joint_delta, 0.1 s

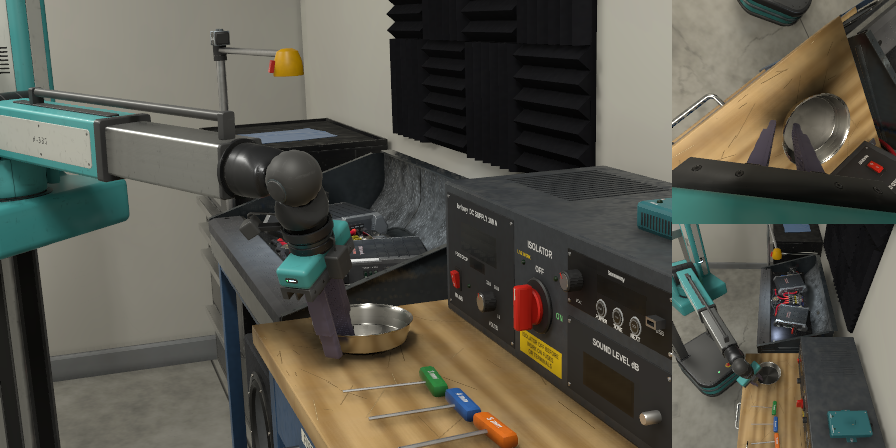R joints 14 87 247 20 -92 -14, 794 -89 881, 0 35 -94, 0 94 35, 30. Torso joints 649. Camera 1457 -1221 1340, -49 84 -22, 87 49 -5

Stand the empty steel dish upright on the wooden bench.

R504513501500487501500
